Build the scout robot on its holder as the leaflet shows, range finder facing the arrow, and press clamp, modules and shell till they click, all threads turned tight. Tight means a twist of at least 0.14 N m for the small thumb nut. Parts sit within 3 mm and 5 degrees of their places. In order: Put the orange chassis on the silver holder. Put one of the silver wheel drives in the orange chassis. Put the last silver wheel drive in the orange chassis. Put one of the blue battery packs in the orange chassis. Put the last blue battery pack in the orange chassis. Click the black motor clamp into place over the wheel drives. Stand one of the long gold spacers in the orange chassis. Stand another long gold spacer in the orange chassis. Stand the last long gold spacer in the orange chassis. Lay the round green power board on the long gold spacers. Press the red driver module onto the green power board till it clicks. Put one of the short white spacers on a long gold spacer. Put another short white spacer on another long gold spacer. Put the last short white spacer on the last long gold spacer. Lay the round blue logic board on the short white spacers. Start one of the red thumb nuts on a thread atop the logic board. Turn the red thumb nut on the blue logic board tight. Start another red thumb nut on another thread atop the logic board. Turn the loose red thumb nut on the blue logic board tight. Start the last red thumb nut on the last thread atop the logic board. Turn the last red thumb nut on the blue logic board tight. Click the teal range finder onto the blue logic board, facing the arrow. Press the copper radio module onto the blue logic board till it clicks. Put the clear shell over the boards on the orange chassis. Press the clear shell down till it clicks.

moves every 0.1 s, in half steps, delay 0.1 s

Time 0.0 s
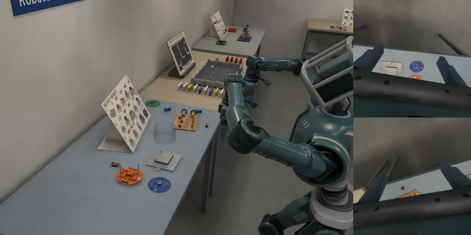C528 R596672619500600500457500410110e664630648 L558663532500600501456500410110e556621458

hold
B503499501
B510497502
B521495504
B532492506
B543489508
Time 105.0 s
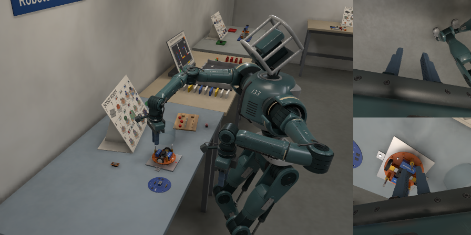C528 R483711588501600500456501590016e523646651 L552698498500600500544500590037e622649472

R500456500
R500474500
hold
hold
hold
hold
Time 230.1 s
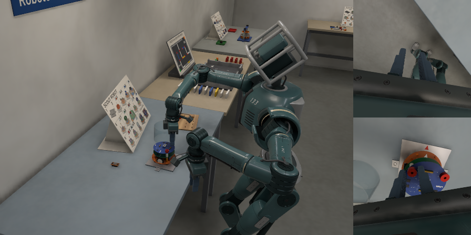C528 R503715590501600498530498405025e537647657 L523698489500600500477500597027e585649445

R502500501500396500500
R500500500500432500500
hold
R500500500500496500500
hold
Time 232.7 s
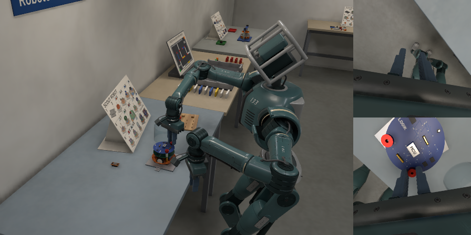C528 R503715590501600499438501578017e537641655 L523698489500600500477500597027e585649445

R502500501499610497500
R500500500501610498500
R500500500501612498500
R500500500501612498500
R500500500501610498500
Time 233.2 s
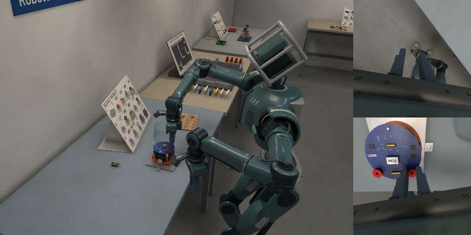C528 R503715590501600498533501594017e538637654 L523698489500600500477500597027e585649445

R500500500501610498500e502480489
R500500500499610497500
R500500500499610497500
R500500500502610497500
R500500500502604497500
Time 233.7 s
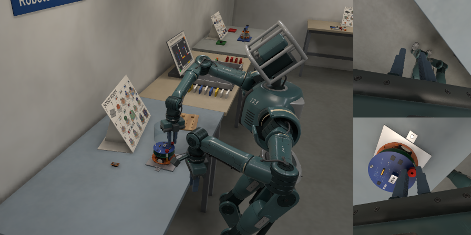C528 R503715590501600498597500524017e538633651 L523698489500600500477500597027e585649445

R500500500501566498500
R500500500500526500500
hold
hold
R500500500500454500510
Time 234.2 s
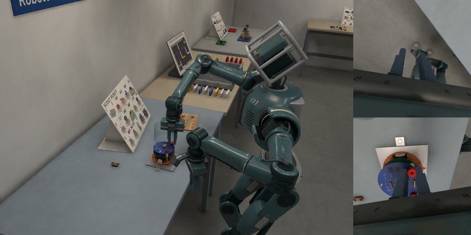C528 R503715590501600499599499484017e539631650 L523698489500600500477500597027e585649445

R500500500500408500508
R501500498500388500500
R500500500500388500500
R500500500500388500500e498512506
R500500500499390502500
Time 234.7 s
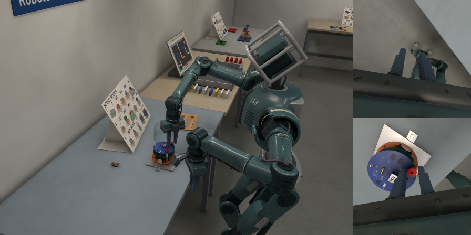C528 R503715590501600499579499561025e538636652 L523698489500600500477500597027e585649445

R500500500499388502500
R500500500500386500500
R500500500500386500500
R500500500499388502500
R500500500499388502500
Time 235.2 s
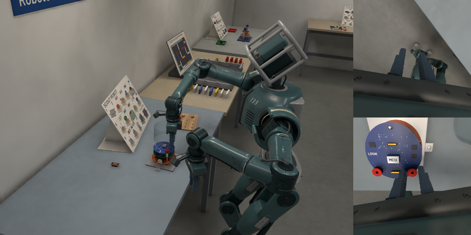C528 R503715590501600499489501599025e537640654 L523698489500600500477500597027e585649445

R500500500499390502500
R500502500499388502500e499506502
R500500500499388502500
R500498500501388503500
R500500500500388500500
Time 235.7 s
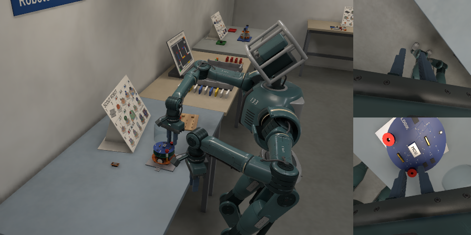C528 R503715590500600499410501544025e537642655 L523698489500600500477500597027e585648445

R500502500500388500500
R500500500499388502500
R500500500499388502500
R500500500500388500500
R500500500500388500500
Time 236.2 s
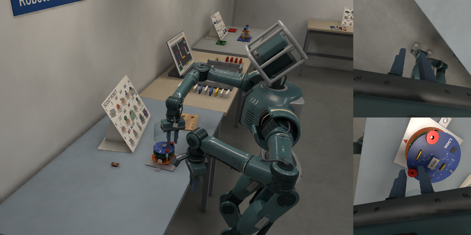C528 R503715590500600498415499447025e537646656 L523698489500600500477500597027e585648445

R500500500499388502500e500500500
R500500500499388502500
R500500500501388503500
R500500500499388502500
R501500498500388500500
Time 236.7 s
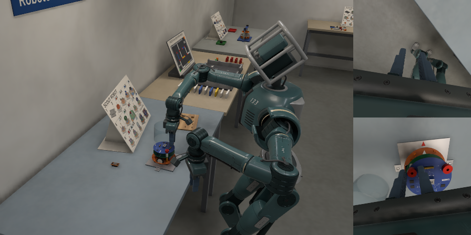C528 R503715590500600498500498400025e537647657 L523698489500600500477500597027e585649445

R500500500500388500500
R501500498500394500500
R500500500499432502500
hold
R500500500500496500500
